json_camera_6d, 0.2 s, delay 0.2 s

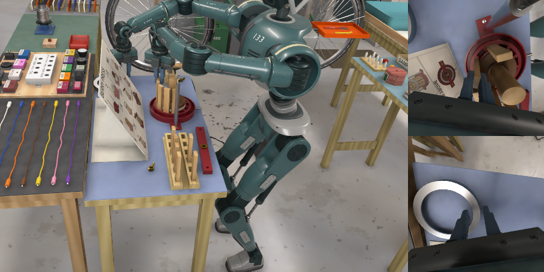R -358 -275 1722, -9 80 59, 86 -23 45, 28. L -179 -224 1540, -9 80 59, 94 27 -22, 11. Base. Camera 872, 9 -80 -59
{"right": {"position": [-0.358, -0.275, 1.722], "rotation": [-0.502, -0.552, 0.666, 0.860, -0.235, 0.454], "gripper": 0.028}, "left": {"position": [-0.179, -0.224, 1.540], "rotation": [0.332, -0.537, 0.775, 0.939, 0.268, -0.217], "gripper": 0.011}, "base": [0.000, 0.000, 0.000]}

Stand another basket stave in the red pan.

{"right": {"position": [-0.358, -0.275, 1.722], "rotation": [-0.502, -0.552, 0.666, 0.860, -0.235, 0.453], "gripper": 0.028}, "left": {"position": [-0.179, -0.227, 1.538], "rotation": [0.333, -0.538, 0.774, 0.939, 0.268, -0.218], "gripper": 0.026}, "base": [0.000, 0.000, 0.000]}
